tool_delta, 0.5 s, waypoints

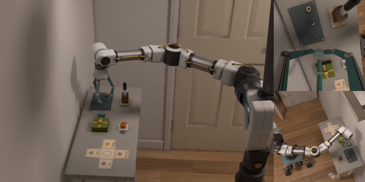R -186 1206 1722, 0 100 0, 66 0 -75, 35, tips 0 -29 200, 19 11 199, -19 11 200. Base. Camera 1301, 0 56 83, 100 0 0

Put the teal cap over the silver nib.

R475500535500499451499t500500500i500500500m500500500 B500500500
